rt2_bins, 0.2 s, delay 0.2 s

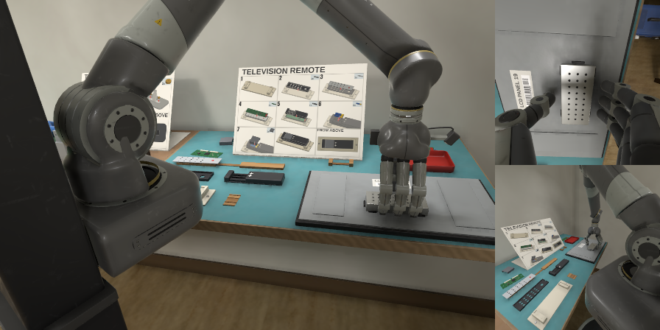R 532 -291 49, 0 0 -100, -91 -42 0, 80, tips 0 -53 176, 30 50 178, 0 50 178, -30 50 178. Base. Camera -167 -505 463, 66 62 -42, 66 -75 -8

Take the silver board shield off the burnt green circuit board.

0 128 128 128 128 128 128 126 128 130 128 128 126 128 128 126 128 128 126 128 128 128 128
